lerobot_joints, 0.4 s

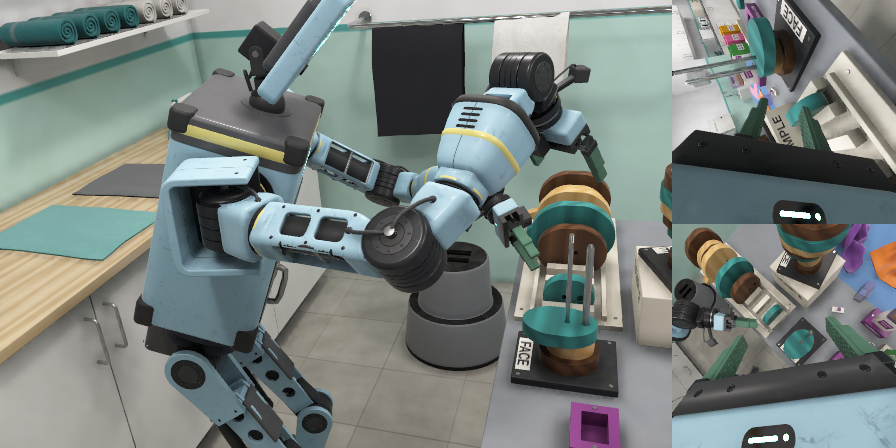R joints 110 35 -51 86 -100 93 7, 612 -182 377, 44 37 -82, 64 -77 0, 110. L joints 69 22 -50 88 71 -47 44, 597 -17 115, 37 -80 -47, 15 55 -82, 44. Torso joints 448. Base. Camera 341 -1202 765, -11 90 -42, 99 7 -10
{"right_j1.pos": 109.8, "right_j2.pos": 34.6, "right_j3.pos": -50.6, "right_j4.pos": 85.8, "right_j5.pos": -100.3, "right_j6.pos": 93.4, "right_j7.pos": 7.3, "right_grip.pos": 100, "left_j1.pos": 69.3, "left_j2.pos": 21.7, "left_j3.pos": -50.2, "left_j4.pos": 88.5, "left_j5.pos": 71.2, "left_j6.pos": -47.0, "left_j7.pos": 43.9, "left_grip.pos": 40, "t1.pos": 447.5, "forward.pos": 0.0, "left.pos": 0.0, "turn_left.pos": 0.0}

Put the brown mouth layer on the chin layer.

{"right_j1.pos": 109.8, "right_j2.pos": 34.7, "right_j3.pos": -50.6, "right_j4.pos": 85.8, "right_j5.pos": -100.3, "right_j6.pos": 93.4, "right_j7.pos": 7.3, "right_grip.pos": 100, "left_j1.pos": 77.6, "left_j2.pos": 26.2, "left_j3.pos": -55.1, "left_j4.pos": 91.3, "left_j5.pos": 64.0, "left_j6.pos": -57.4, "left_j7.pos": 47.0, "left_grip.pos": 40, "t1.pos": 447.4, "forward.pos": 0.0, "left.pos": 0.0, "turn_left.pos": 0.0}
